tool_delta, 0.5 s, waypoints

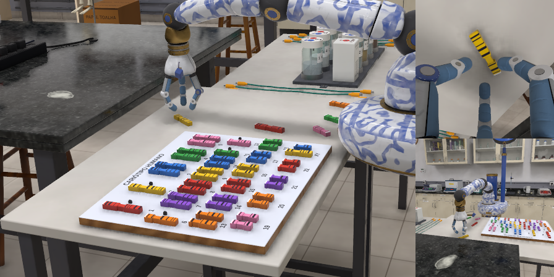R -104 605 1880, 1 100 0, -87 1 49, 41, tips 0 -29 146, 25 14 146, -25 14 146. Base. Camera 1506, -2 35 93, 100 5 0

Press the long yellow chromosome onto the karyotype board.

R499502510499500500501t500500500i499499500m500500500 B500500500
